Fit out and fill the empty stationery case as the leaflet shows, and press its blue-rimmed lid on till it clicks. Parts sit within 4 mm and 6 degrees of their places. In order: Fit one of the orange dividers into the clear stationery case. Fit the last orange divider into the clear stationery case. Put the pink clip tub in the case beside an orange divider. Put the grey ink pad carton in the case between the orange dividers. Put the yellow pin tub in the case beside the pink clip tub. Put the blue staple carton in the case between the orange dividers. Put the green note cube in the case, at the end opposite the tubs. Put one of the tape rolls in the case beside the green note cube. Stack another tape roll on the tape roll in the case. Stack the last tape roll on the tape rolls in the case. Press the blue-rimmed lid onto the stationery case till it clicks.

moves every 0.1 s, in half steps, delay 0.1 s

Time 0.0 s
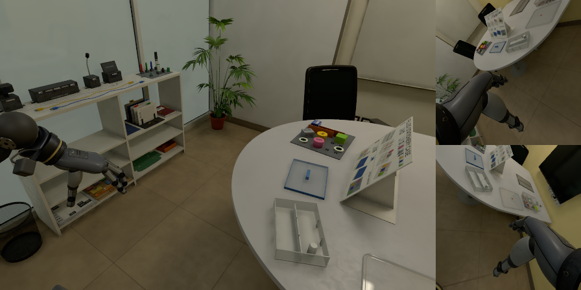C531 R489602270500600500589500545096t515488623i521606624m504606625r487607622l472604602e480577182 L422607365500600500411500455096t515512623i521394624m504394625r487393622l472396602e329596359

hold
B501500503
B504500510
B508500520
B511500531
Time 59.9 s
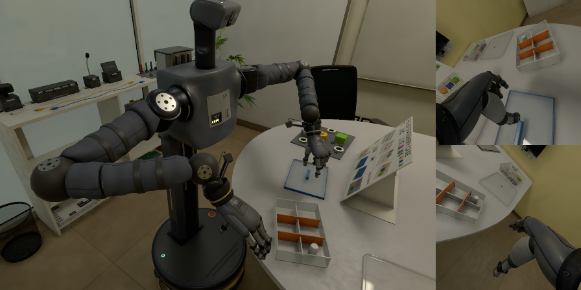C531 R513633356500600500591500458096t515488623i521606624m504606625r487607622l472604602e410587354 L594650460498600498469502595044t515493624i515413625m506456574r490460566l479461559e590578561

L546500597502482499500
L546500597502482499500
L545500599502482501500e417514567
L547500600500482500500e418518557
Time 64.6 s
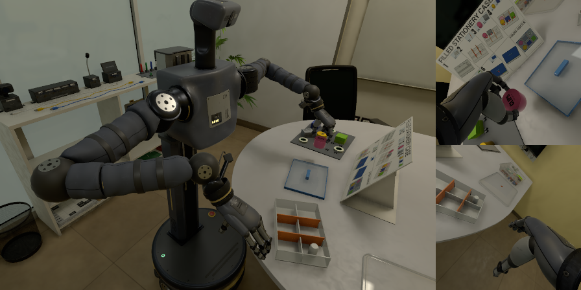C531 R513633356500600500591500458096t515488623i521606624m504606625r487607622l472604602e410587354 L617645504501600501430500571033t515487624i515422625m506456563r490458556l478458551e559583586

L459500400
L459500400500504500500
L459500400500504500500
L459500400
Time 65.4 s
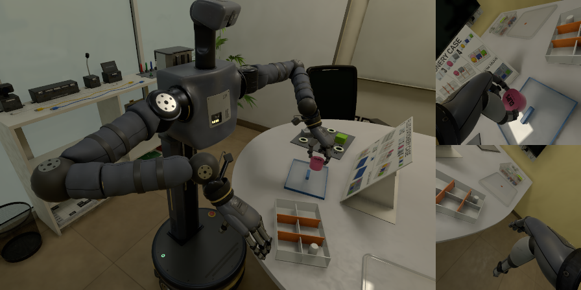C531 R513633356500600500591500458096t515488623i521606624m504606625r487607622l472604602e410587354 L600645462501600500434501575033t515487624i515422625m506455563r490458556l478458551e591577559

L459502402499504502500
L459500400
L459500400500504500500t502487499r499499500e533496372
L459498400e523494377
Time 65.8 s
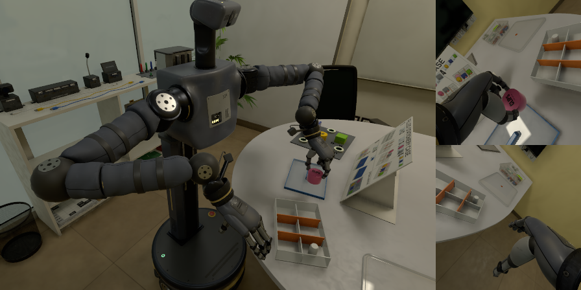C531 R513633356500600500591500458096t515488623i521606624m504606625r487607622l472604602e410587354 L589645438500600500436500577033t515487624i515422625m506455563r490458556l478458551e605575525

L459500402498504499500e509498380
L463508409498504499500
L467518423500504500500
L479526452
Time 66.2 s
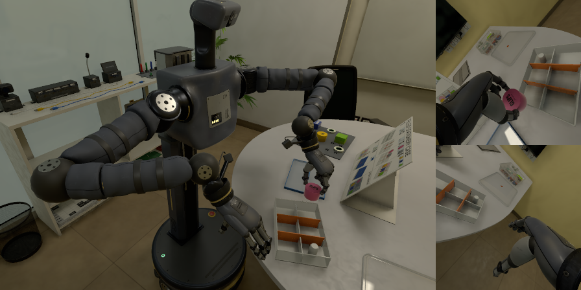C531 R513633355500600500591500458096t515488623i521606624m504606625r487607622l472604602e410587354 L581646417501600501438500579033t516486624i515422625m506455563r490457556l478458551e605577501

L492530479
L499520496
hold
hold
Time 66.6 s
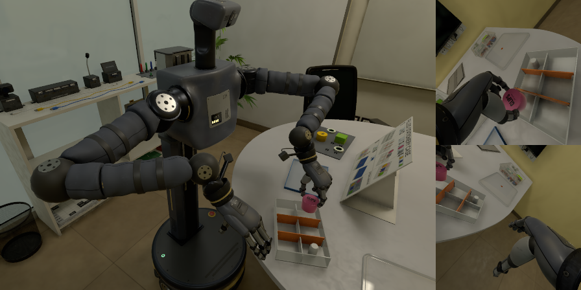C531 R513633356500600500591500458096t515488623i521606624m504606625r487607622l472604602e410587354 L579652412501600501439500579033t516486624i515422625m506455563r490457556l478458551e605580498

L500500500
Lt500488499
hold
hold
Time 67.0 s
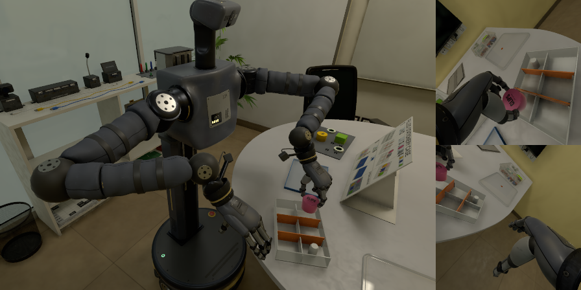C531 R513633355500600500591500458096t515488623i521606624m504606625r487607622l472604602e410587354 L579652412501600500439500579033t516487624i515422625m506455563r490457556l478458551e605580498

L500512500
L499524498
L499532498e499512491
L500534500
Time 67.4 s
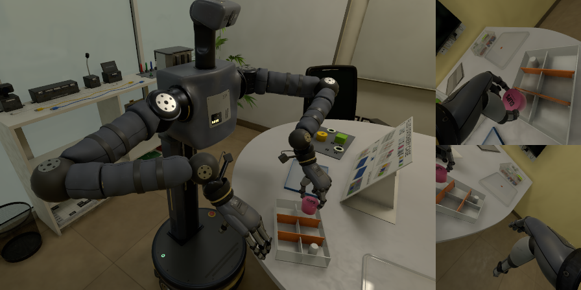C531 R513633356500600500591500458096t515488623i521606624m504606625r487607622l472604602e410587354 L579655412501600500439500579033t515487624i515422625m506455563r490457556l478458551e604582496

L500532500
L499528502
L499520502
L500512500t500490499i501509499
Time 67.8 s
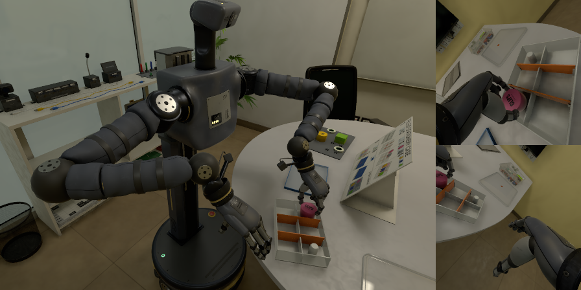C531 R513633355500600500591500458096t515488623i521606624m504606625r487607622l472604602e410587354 L579662412501600500439500579033t515487624i515422625m506455563r490457556l478458551e604586496

L500506500t500497500i500503500
L500504500t500501500i500499500
Lt500502500i500498500
Lt500503500i500497500
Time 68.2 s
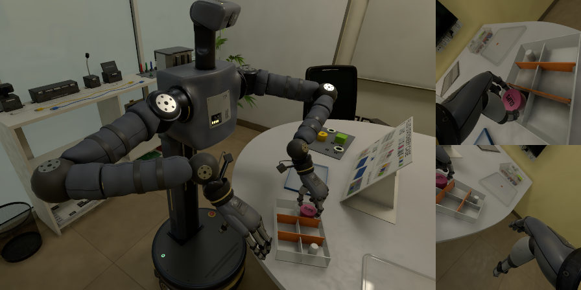C531 R513633355500600500591500458096t515488623i521606624m504606625r487607622l472604602e410587354 L579663412501600500439500579035t515488624i515421625m506455563r490457556l478458551e604587496

Lt500503500
Lt500501500i500497500m500501503r500501502l500501502
L500496500m500501506r501503504l500501503
L499480502m500500506r500502506l501502506
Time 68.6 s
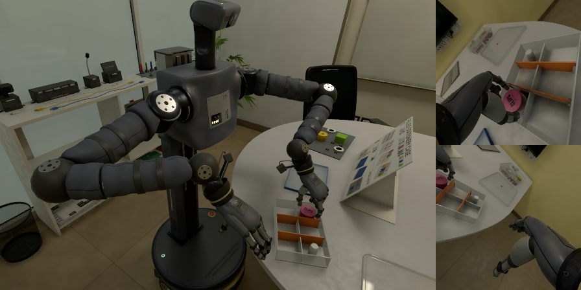C531 R513633355500600500591500458096t515488623i521606624m504606625r487607622l472604602e410587354 L579663412501600500439500579039t515490624i515417625m506456566r490459558l478459553e604587496

L502462507500498500500t500503500i500495500m500500506r500501503l501501504
L509450526500492500500t500505500i500495500m500500505r500500502l500500503
L514446550500486500500i500496500m500501504r500500502l500500502e507462544
L520464577500484500500t500502500r500501503
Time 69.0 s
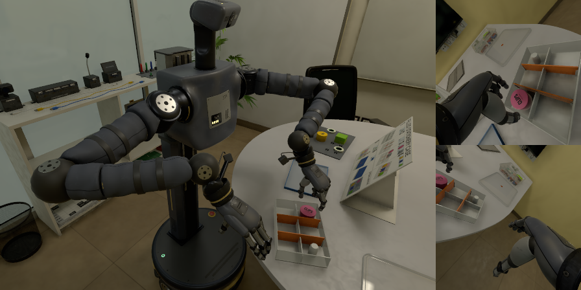C531 R513633355500600500591500458096t515488623i521606624m504606625r487607622l472604602e410588354 L580653418501600500434500575045t515494624i515413625m506456573r490460563l478460557e605581502

L527486596500482500500r500500502
L531498604502480501500m500500501r500500502l501500501
L531500605502482501500e489496605
L531500605500482500500e481490611
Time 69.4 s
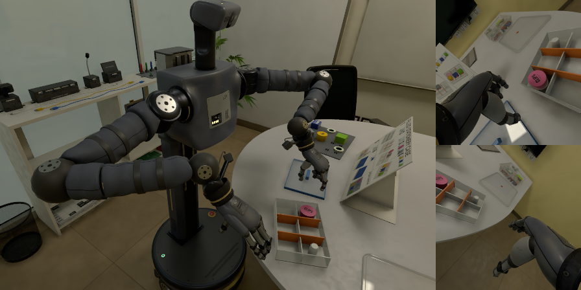C531 R513633356500600500591500458096t515488623i521606624m504606625r487607622l472604602e410587354 L587651440501600500424500565045t515495624i515412625m506457574r490460565l479460559e605580524

L529500605500480500500r500500501l500501501
L529500605502480501500
L531500605502482501500
L531502605500482500500
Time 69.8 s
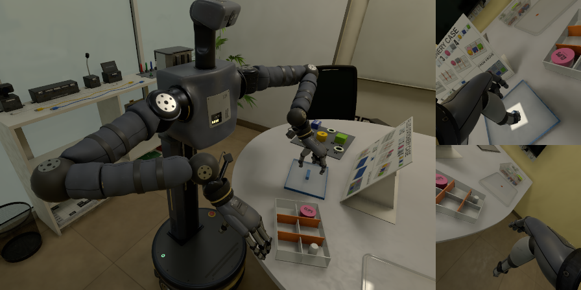C531 R513633356500600500591500458096t515488623i521606624m504606625r487607622l472604602e410587354 L594651463500600500415500553045t515495624i515412625m506457574r490460566l479461560e596580550

L531500605500480500500
L529500603500480500500
L529500603500482500500
L531500605502482501500
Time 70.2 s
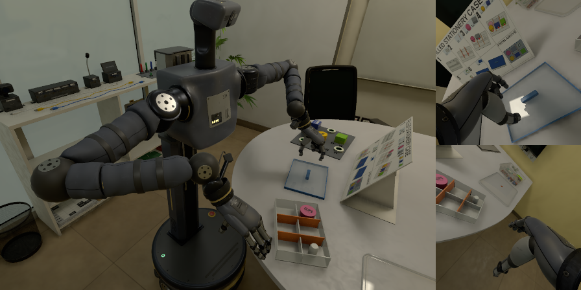C531 R513633356500600500591500458096t515488623i521606624m504606625r487607622l472604602e410587354 L601651486500600500409500541045t515495624i515412625m506457574r490460566l479461560e577580574

L531500605502480501500e397502571
L531500605500480500500e393506562
L531500604500480500500e402504548
L531500604501480498500
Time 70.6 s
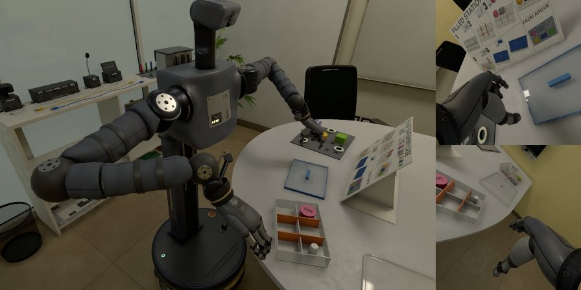C531 R513633356500600500591500458096t515488623i521606624m504606625r487607622l472604602e410587354 L608651509500600500404500526045t515495624i515412625m506457574r490460566l479461560e555581588

L531500604501482498500
L531500605500482500500e430490518
L531500605500480500500e439492515
L531500605500480500500e451492510
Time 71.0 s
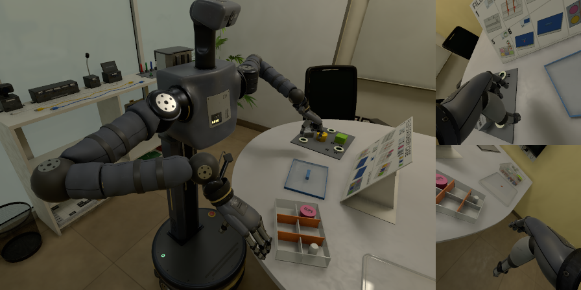C531 R513633356500600500591500458096t515488623i521606624m504606625r487607622l472604602e410587354 L614651530500600500401500514045t515495624i515412625m506457574r490460566l479461560e542579592

L531500605500480500500
L531498604500482500500
L529500603502482501500
L527506598502482501500e489496501
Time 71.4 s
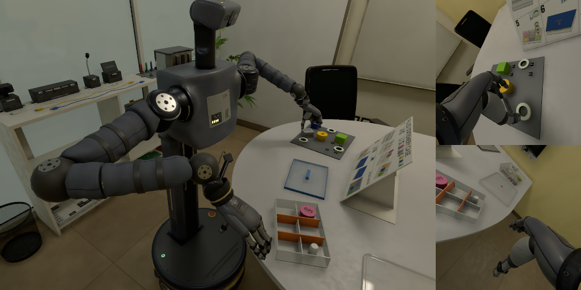C531 R513633356500600500591500458096t515488623i521606624m504606625r487607622l472604602e410587354 L622651556500600500400500498045t515495624i515412625m506457574r490460566l479461560e533575594

L526514587500484500500e496504501
L518524558501488498500
L508530528
L501518509
